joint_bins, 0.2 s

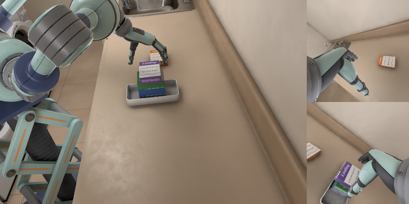R joints 4 127 10 136 87 -75 99, 400 -373 168, 0 -1 -100, 71 -70 1, 96, tips 15 -13 123, 21 106 124, 4 107 125, -13 107 121. L joints 115 3 -82 85 77 -96 80, 524 -101 246, 0 0 -100, -100 0 0, 96, tips 15 12 123, 21 -106 124, 4 -106 125, -13 -107 122. Torso joints 347. Camera -122 -941 650, 51 55 -66, 67 -74 -10

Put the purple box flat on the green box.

149 131 135 128 152 115 116 255 128 128 128 128 128 128 128 128 128 128 128 128 128 128 128 128 128 128 128 255 128 128 128 128 128 128 128 128 128 128 128 128 128
